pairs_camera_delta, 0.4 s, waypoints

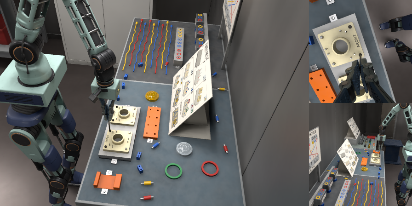R -191 53 1162, -5 72 70, -98 -16 9, 4. Base. Camera 1001, 4 -71 -70

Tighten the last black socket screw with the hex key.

position x=+1 y=+0 z=+0 rotation rx=+2.6 ry=-31.8 rz=-31.0 grip=-4 | base forward=-1 left=+0 turn_left=+0.0
